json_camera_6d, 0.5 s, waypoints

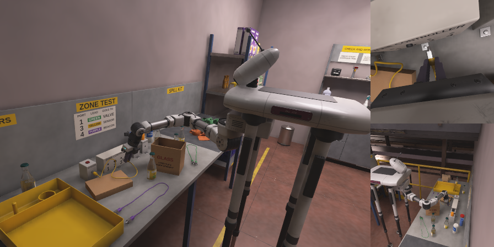R -355 221 1258, -38 84 38, 51 -15 85, 14. Base. Camera 1562, 9 -94 -32
{"arm": {"position": [-0.355, 0.221, 1.258], "rotation": [-0.773, -0.517, 0.367, 0.506, -0.154, 0.849], "gripper": 0.014}, "base": [0.000, 0.000, 0.000]}

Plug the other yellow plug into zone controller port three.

{"arm": {"position": [-0.363, 0.216, 1.267], "rotation": [-0.773, -0.517, 0.367, 0.506, -0.154, 0.849], "gripper": 0.000}, "base": [0.000, 0.000, 0.000]}
